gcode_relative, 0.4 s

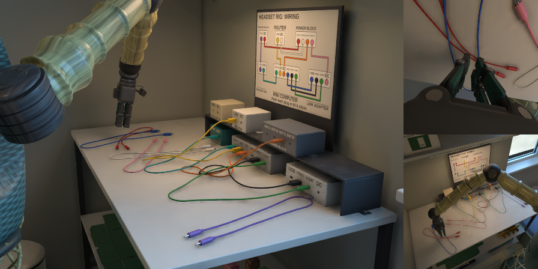R 838 66 75, -12 13 -98, -74 -67 0, 14. Camera -560 -874 464, 89 38 -26, 39 -92 -1

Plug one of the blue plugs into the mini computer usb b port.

G91 G1 X62.4 Y-56.4 Z3.0 A-4.4 B-3.9 C-0.6 S56.2
